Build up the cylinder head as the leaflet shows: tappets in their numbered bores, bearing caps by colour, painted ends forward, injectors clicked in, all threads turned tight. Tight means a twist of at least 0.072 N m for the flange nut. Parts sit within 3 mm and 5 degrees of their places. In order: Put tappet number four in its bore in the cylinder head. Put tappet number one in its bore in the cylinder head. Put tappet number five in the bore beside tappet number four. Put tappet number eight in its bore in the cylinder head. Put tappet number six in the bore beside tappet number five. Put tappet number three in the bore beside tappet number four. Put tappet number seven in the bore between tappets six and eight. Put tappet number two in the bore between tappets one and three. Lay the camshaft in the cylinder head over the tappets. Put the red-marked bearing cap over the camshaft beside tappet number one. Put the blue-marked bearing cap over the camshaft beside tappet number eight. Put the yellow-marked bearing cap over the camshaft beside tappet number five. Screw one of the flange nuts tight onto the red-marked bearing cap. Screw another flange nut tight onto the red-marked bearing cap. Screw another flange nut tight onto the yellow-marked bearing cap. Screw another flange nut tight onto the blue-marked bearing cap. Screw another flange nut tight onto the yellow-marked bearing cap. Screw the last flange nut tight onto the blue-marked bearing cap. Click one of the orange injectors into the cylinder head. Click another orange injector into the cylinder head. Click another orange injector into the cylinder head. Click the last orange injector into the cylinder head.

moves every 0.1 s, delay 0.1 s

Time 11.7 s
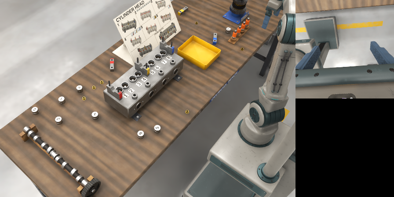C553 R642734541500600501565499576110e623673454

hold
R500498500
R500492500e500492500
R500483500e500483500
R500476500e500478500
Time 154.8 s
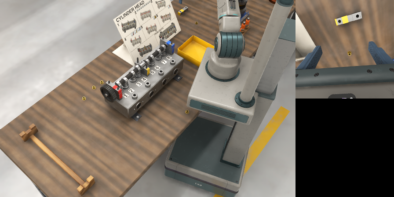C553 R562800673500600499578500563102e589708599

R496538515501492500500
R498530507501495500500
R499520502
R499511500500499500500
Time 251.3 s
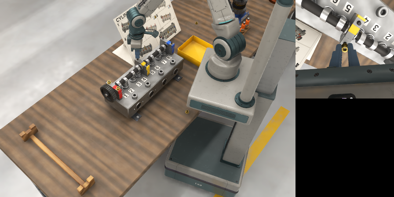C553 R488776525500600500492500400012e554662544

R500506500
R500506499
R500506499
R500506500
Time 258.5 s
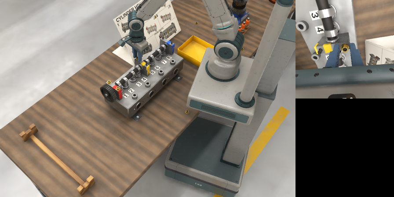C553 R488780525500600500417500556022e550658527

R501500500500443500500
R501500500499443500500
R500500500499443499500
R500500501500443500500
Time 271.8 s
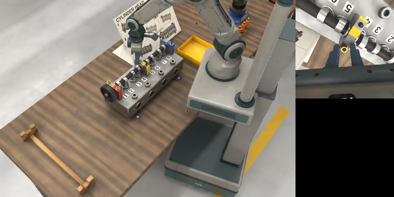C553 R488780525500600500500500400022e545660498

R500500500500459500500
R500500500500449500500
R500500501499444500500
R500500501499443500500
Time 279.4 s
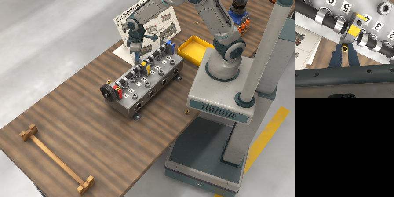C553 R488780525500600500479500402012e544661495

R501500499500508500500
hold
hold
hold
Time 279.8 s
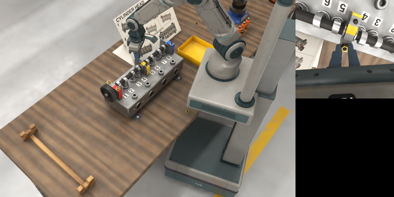C553 R488780525500600500472500404013e544661494

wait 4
R501500499500500499510
hold
R500500500500500500500
hold
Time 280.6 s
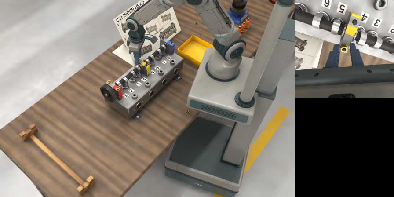C553 R488780525500600500472500404023e544661494

R500496501e501500496
R501489500e505499491
R504484504500495500500e510495496
R510482513499486500500e515490509
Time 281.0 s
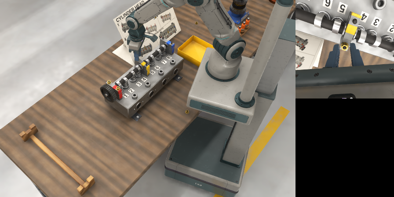C553 R488777525500600500474500403023e546660492

R518485527499478500500
R527492538500473500500
R532498544500472500503
R533500545500473500500
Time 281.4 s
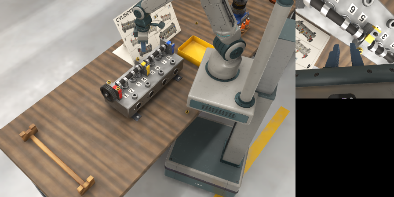C553 R499773540500600500510500400024e553655502

R533501546500474500503
R533501546500475500500
R533502545500476500500
R532503545500477500500
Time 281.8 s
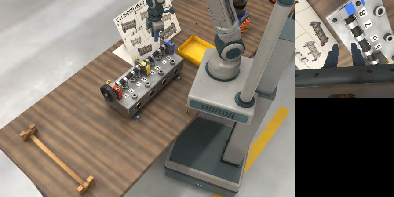C553 R511773557500600500541500409027e556654511

R532505546500477500500
R532505546500476500500
R533506546500476500500
R533506545500477500500
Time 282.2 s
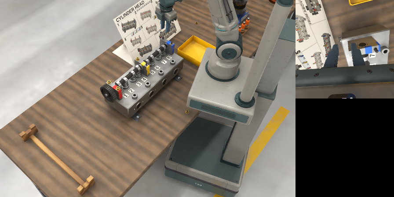C553 R527775578500600500572500431027e557654524

R532507545500477500500
R532508545500477500500
R532510545500477500500
R532511545500477500500
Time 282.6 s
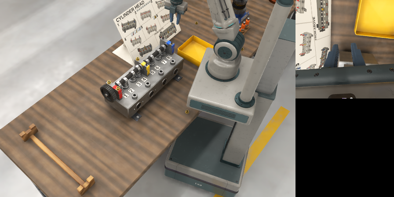C553 R539778595500600500589500454027e557657534

R532512545500477500500
R532513544500477500500
R532515544500477500500
R531516544501477501500
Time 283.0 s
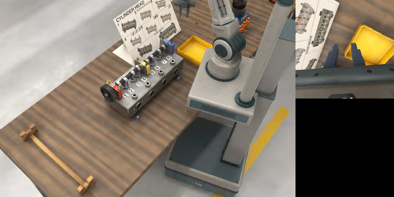C553 R553784614500600499599500486027e559662550

R530519543501478501500
R530521542500478500500
R529525541500477500500
R528529539501477500500
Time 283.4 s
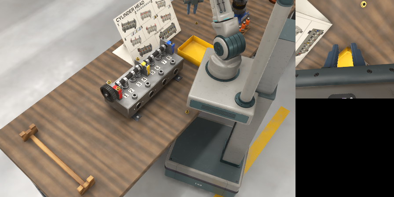C553 R566792632500600499598500519027e564671567

R525535535501478501500
R521540530500479501500
R516541523500482500500
R510539514501486500500
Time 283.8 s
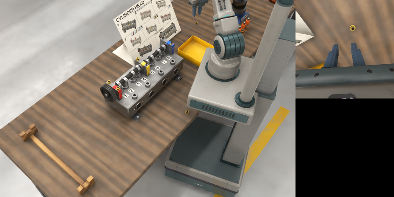C553 R577807646500600499588501548027e572684583

R505531506501491500500
R501521502501496500500
R500511501
hold
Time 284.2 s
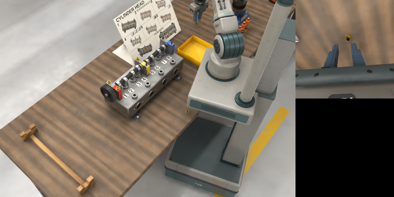C553 R579820648500600500582500558027e575694591

R500500499500500500500
hold
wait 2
R500497500
R500493501
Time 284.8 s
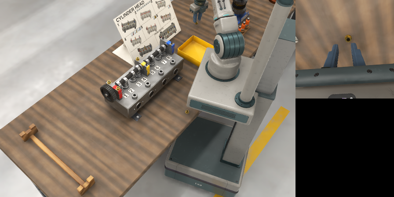C553 R579819648500600500582500558027e575694590

R501491505
R501492508
R501499508
R501505505
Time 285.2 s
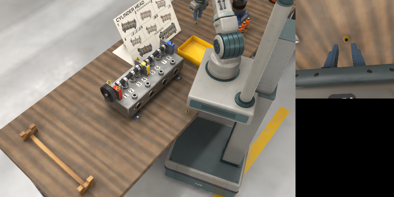C553 R579816651500600500582500558027e576693590

R501508502
R500507501
R500504500
hold
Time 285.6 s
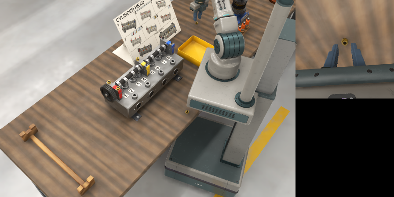C553 R579819651500600500582500558027e576696592

hold
hold
R500500500500497500500
R500501500500493500500
R500503500500488500500
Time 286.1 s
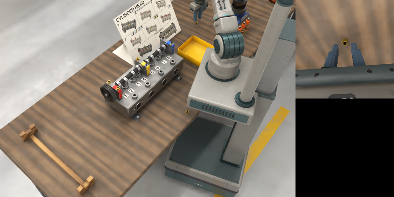C553 R579820651500600500579500562027e576696592

R500506500500485500500
R501511501500487500500
R500516500500491500500
R500515500500495500500
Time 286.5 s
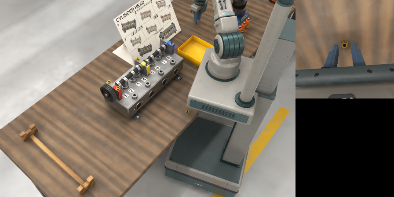C553 R580823652500600500567500574027e578698593

R500511500
hold
R500502499
hold
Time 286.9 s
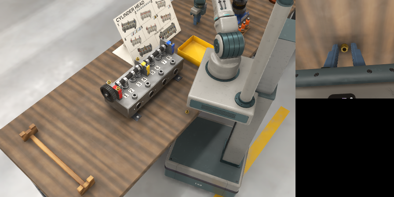C553 R580827651500600500565500576027e578701595

R500500500500500500480
hold
hold
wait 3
R500494499500499500500
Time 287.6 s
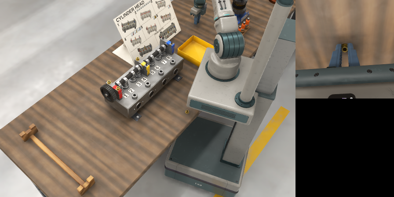C553 R580827652500600500565500576012e578701595

R499488498500495500500
R494482491500484501500
R489479483500473501500
R484476474500465500500
